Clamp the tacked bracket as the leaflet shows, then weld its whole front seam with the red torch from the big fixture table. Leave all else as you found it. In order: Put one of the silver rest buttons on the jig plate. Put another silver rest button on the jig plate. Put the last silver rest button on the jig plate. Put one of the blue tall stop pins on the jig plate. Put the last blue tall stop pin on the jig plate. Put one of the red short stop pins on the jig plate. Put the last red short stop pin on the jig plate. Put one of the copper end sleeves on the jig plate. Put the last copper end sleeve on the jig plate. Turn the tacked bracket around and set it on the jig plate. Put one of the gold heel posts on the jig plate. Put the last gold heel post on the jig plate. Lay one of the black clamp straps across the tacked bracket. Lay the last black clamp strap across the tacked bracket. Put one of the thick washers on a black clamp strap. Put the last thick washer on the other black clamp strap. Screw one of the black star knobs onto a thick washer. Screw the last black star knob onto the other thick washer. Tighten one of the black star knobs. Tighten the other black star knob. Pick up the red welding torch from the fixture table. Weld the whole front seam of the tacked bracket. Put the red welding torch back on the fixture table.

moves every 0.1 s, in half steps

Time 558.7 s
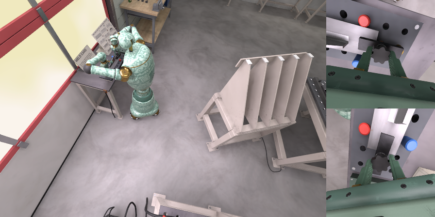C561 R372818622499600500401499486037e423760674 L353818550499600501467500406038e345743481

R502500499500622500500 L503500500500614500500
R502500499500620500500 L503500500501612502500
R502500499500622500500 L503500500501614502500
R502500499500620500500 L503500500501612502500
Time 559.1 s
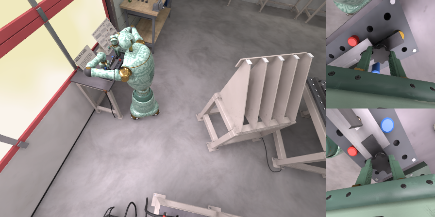C561 R372818622499600500427499569037e423762675 L353818550500600501408500461038e344751479

R502500499500622500500 L503500500500614503500
R502500499500620500500 L503500500500612503500e496542495
R502500499500622500500 L503500500501614502500
R502500499500620500500 L503500500501612502500
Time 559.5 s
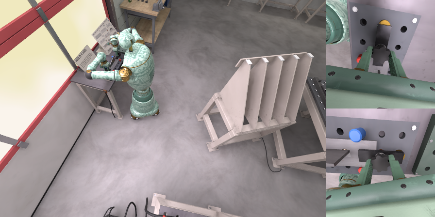C561 R372818622498600500508500600037e423767674 L353818550500600500409500542038e343759478

R502500499499622498500 L503500500501614502500
R502500499499622498500 L503500500501614502500
R502500499500620500500 L503500500501612502500e502544499
R502500499500620500500 L503500500501614502500
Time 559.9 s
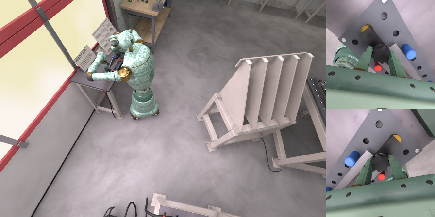C561 R372818622499600500583501556037e423771674 L353818550499600500471500596038e343767478

R502500499500620500500 L503500500501614502500
R502500499500620500500 L503500500501612502500
R502500499500622500500 L504500502503612500500e507546502
R502500499500622500500 L504500502503614500500
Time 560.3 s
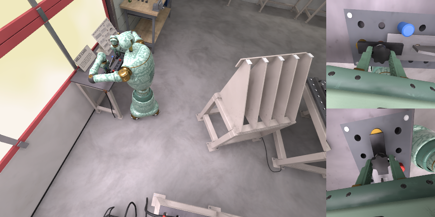C561 R372818622499600500595501470037e423776673 L353818550499600500552501586038e344775479

R502500499500620500500 L504500502503614500500
R502500499500620500500 L504500502503612500500
R502500499500594500500 L504500502502588499500e509536505
R502500499500546500500 L504500502502544499500
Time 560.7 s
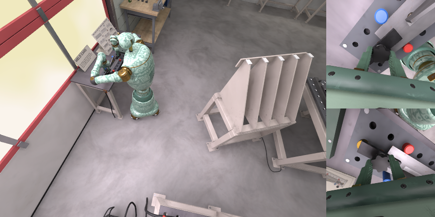C561 R372818622499600500542501409037e423782672 L352818550499600500597501525038e346783481

hold
hold
R502500499500500500513 L503500500502500499513
hold
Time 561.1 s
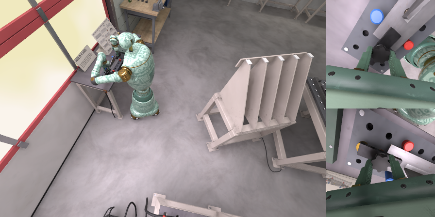C561 R372818622499600500538501407050e423782671 L352818550499600500598501520039e346783481

hold
L503498500
R500498500500492500500 L503498500500492500500
R500498500500450500500 L500498500500452500500
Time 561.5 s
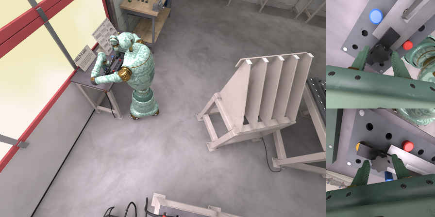C561 R372818622499600500540501408050e423782671 L353818550499600501598501522051e346783481

R500498500500406500500 L500498500500410500500
R502498499500384500500 L500498500500392500500e491466492
R503498500500378500500 L502498499500388500500
R501498502500380500500 L502498499500388500500
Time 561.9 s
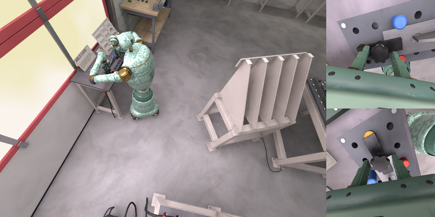C561 R372818622499600500593501463050e423777673 L353818550499600500558500581051e344776479

R500498500500380500500 L500498500500386500500
R502500499500380500500 L500498500502388499500e496468495
R500500500498380501500 L500498500502388499500
R500498500498378501500 L502500499500386500500
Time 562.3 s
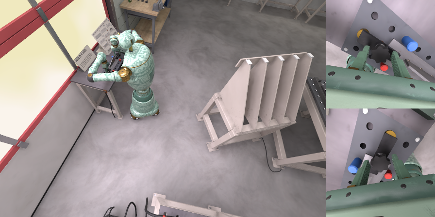C561 R372818622499600500587501550050e423772674 L353818550499600501478499597051e343768478

R502498499500380500500 L502498499500388500500
R502498499500380500500 L502498499500388500500
R500498500500380500500 L499498498500388500500e501468502
R501500502500380500500 L500498500502388499500
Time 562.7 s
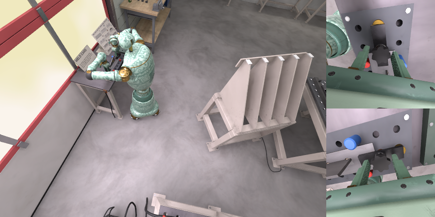C561 R372818622499600500516500599050e423767674 L353818550498600500413498549051e343760478

R502500499500380500500 L503498500502388499500
R502498499498380501500 L502500499502388499500
R500498500498380501500 L500500500502388499500
R501498502500380500500 L500498500499388498500
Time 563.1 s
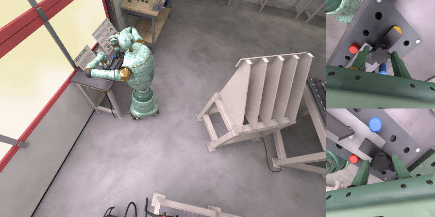C561 R372818622499600500433499574050e423763674 L353818550499600501405499468051e344752479

R500498500500380500500 L502498499499388498500
R500498500500380500500 L502498499502388499500
R502500499500378500500 L502498499502386499500
R502500499500378500500 L500498500500386500500e507468509
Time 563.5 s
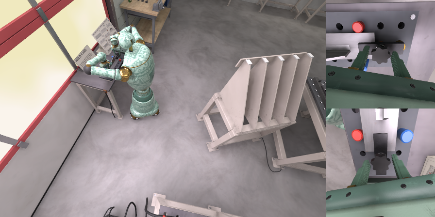C561 R372818622499600500400499493050e423759674 L353818550499600501461500408051e345743481

R500498500500380500500 L500498500500388500500
R500498500500378500500 L502500499500386500500
R502498499500386500500 L502500499500394500500
R502498499500430500500 L500498500500436500500
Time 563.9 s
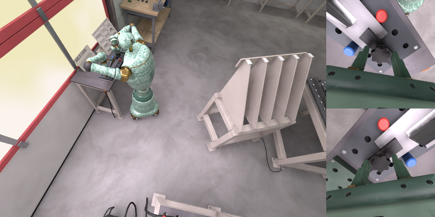C561 R372818622499600500441499420050e423756674 L353818550499600500540500408051e348735484

L500498500502476499500
hold
hold
R500500500500500500460 L502498499501502502460
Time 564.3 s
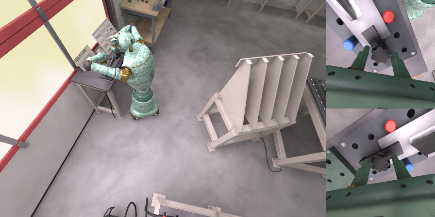C561 R372818622499600500450500413050e423756674 L353818550500600501550501413051e348735484

R501500502500500500460 L502498499500500503460
R502500499500500500463 L502498499498500501462
hold
R502500499500508500500 L502498499500508500500
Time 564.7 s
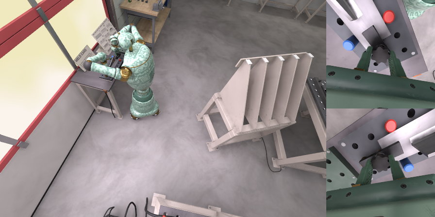C561 R372818622499600500450500413037e423756674 L353818550499600501549501413037e348734484

R502500499500550500500 L502500499500548500500
R502500499500594500500 L502500499500590500500
R502500499500618500500 L502500499500610500500
R502500499500622500500 L503500500500614500500
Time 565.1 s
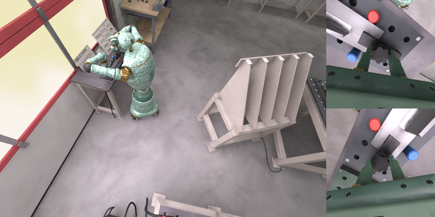C561 R372818622499600500411499455037e423758674 L353818550499600501497501400037e346740482

R502500499500620500500e502512503 L503500500498612501500
R502500499500622500500 L503500500498612501500
R502500499500622500500 L503500500498612501500
R502500499500622500500 L503500500498614501500
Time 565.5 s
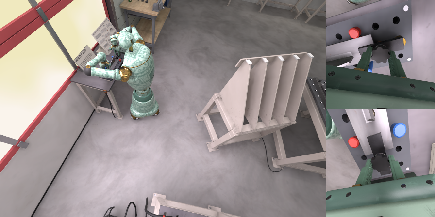C561 R372818622499600500409499541037e423761674 L353818550499600501424500434037e344748480

R502500499500622500500 L503500500500614503500
R502500499500620500500 L503500500500614503500
R502500499500620500500 L503500500500614503500e496544498
R502500499500622500500 L503500500500614503500
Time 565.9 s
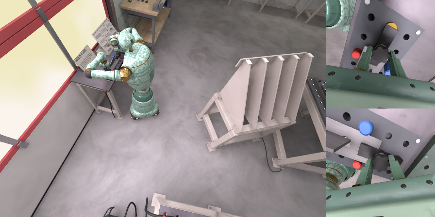C561 R372818622499600500474500597037e423765674 L353819550500600501401500513037e343756479

R502500499500622500500 L503500500501614502500
R502500499500622500500 L503500500501614502500
R502500499500622500500 L503500500501612502500
R502500499500620500500 L503500500501612502500
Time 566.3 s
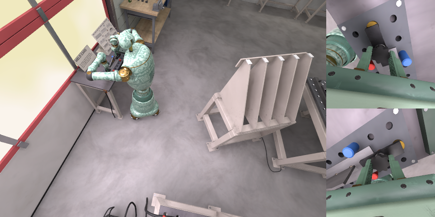C561 R372818622499600500560501580037e423770674 L353819550500600500443500582037e343764478

R502500499500620500500 L503500500501614502500e503544500
R502500499500620500500 L503500500501614502500
R502500499500622500500 L503500500501614502500
R502500499500620500500 L503500500503612500500
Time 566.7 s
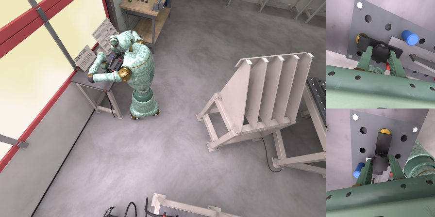C561 R372819622499600500600501503037e423775673 L353819550499600500523500597037e344772479

R502500499500622500500 L503500500503614500500e507546502
R502500499500622500500 L503498500503616500500
R502500499500624500500 L504498502503616500500
R502500499500614500500 L504498502502606499500e509542508
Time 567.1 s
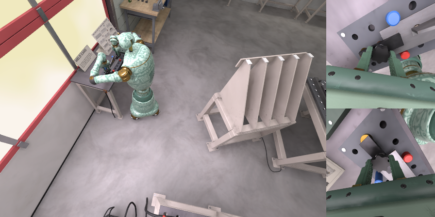C561 R372819622499600500566501425037e423780672 L353819550499600500587501549037e345780480

R502500499500574500500e500510497 L504500502500570500500
R502500499500532500500
hold
hold
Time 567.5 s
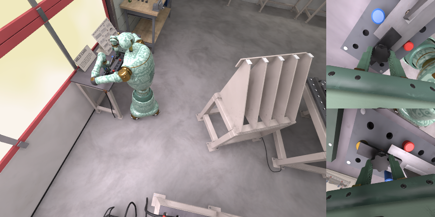C561 R372819622499600501541501409037e423781672 L352819550499600500597501523037e346783480

R503500500499506498513
hold
L504500502500506500500
hold
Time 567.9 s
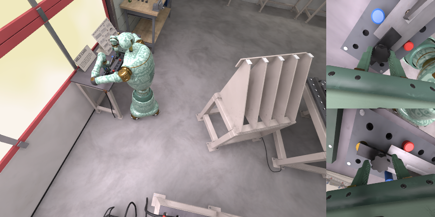C561 R372819622499600500539500408050e423781672 L352819550499600500597501523037e346784481

R502500499500496500500
R502498499500464500500
R501498502498430501500
R501498502498412501500
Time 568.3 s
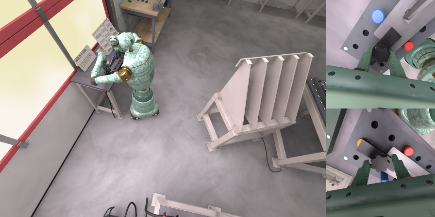C561 R372819622499600500561500421050e423780672 L352819550499600500597501522037e346784481

R501498502500410500500
R502498499500408500500
R502500499500408500500
R503500500498410501500
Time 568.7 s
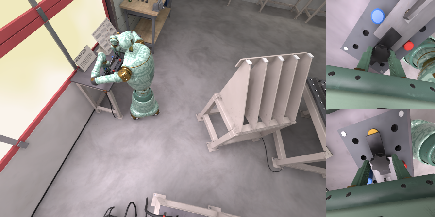C561 R372819622499600500597501477050e423775673 L352819550499600500598501522037e346784481

R501498502498418501500
R501498502500446500500
hold
hold
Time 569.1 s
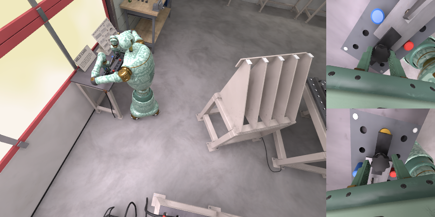C561 R372819622499600500599500517050e423773674 L352819550499600500598501522037e346784481

hold
hold
hold
R503498500
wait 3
R501500502500500500460
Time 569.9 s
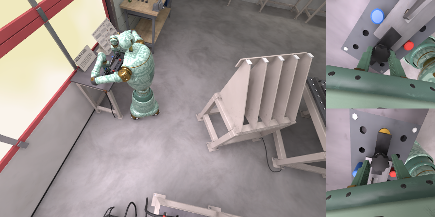C561 R372818622499600500599501516050e423773674 L352819550499600500598501521037e346784481

R501500502500500500460
R503500500500500500460
R503500500500500500490
R503500500500520500490
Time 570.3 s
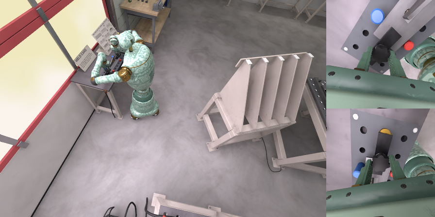C561 R372819622499600500599501516037e423773674 L352819550499600500598501521037e346784481

R503500500500556500490
R503500500500582500500
R503500500500594500500
R504500502500598500500
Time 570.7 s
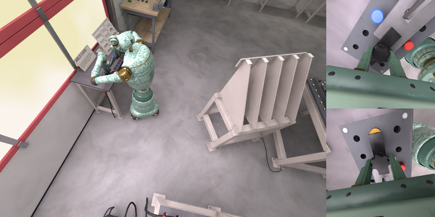C561 R372819622498600500595501468039e423776673 L352819550499600500598501521037e346784481

R504500502502598499500
R504500502500594497500
R506500501500596500500
R504500499500578500500
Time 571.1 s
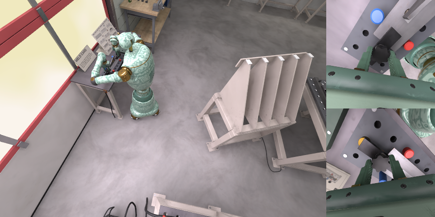C561 R372819622498600500554501416038e424780672 L352819550499600500598501521037e346784481

R504500499499542498500
R503500500
hold
hold
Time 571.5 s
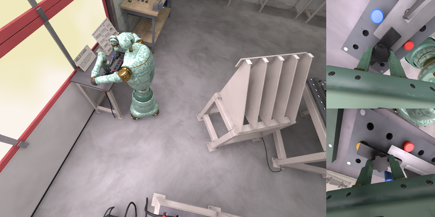C561 R372819622499600500540501408037e423781672 L352819550499600500598501521037e346784481

R503500500500504500513 L504500502502502499513
hold
hold
hold
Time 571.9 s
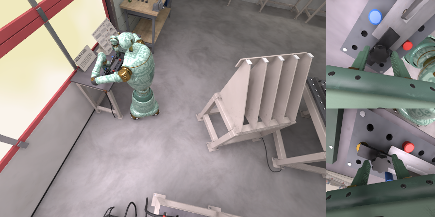C561 R373819623499600500538501408050e424781672 L353819550499600501598501520050e346784481

R502484499 L499484498
R502460499 L500456500
R499434498500498500512 L502424499
R494414495499490498500 L500396497
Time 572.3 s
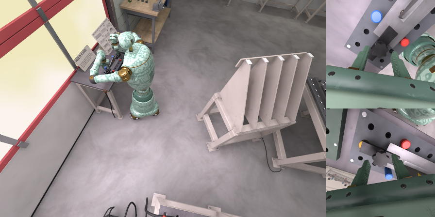C561 R372811622499600500539501408050e422777672 L353810550499600501598501520050e344776481

R491422495499468498500 L501400492503484490512
R492454493500436500500 L506432485511454471500
R494476495500414500500 L507462482516432455500
R494484495500406500500 L505476481519424450500e512524430
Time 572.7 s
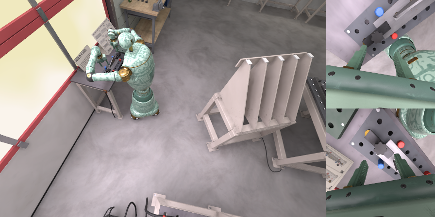C561 R371799621499600500573501431062e418768672 L354794547516598510587481546062e344765474

R494484495497406500500 L501478479517422447460e518532425
R494484495497408500500 L500476477513422445460e524528423
R491484495498408501500 L496472472509422443460
R491486495500406500500 L491472469505424438482
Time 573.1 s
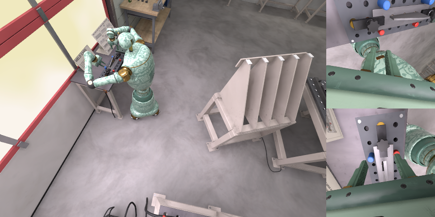C561 R369796620500600499600500494062e417762671 L354789542540584537533449580022e348770457

R491486495500408500500 L486472468502426438500
R492486493498408501500 L483472468502428438500
R492486493498406501500 L482470463500430434500
R492486493498408501500 L480468457499434430500e548512435
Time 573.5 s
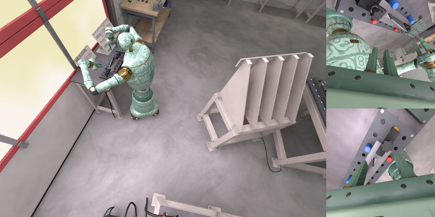C561 R367794619500600499581500559062e415756670 L350783535548562563463449578014e357772441

R491484495498406501500 L476466456497436427500e549546449
R491484495498406501500 L472468454498436426500e552566460
R491486495498406501500 L471470449497438424500e555576470
R491486495498406501500 L469468443500442422500e554578481
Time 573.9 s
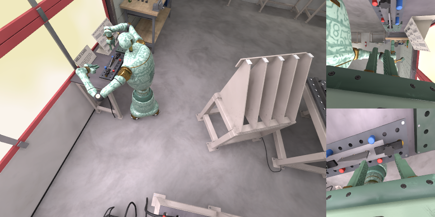C561 R365791618501600499523501597062e414751669 L344776525540538584413487547014e368784431

R491486495500408500500 L468468442502446420500e552562482
R491486495500406503500 L465468439500446419500e555538473
R492484493498408501500 L467464434503450419500e555522470
R492484496498406501500 L467462432508452418500e556518472
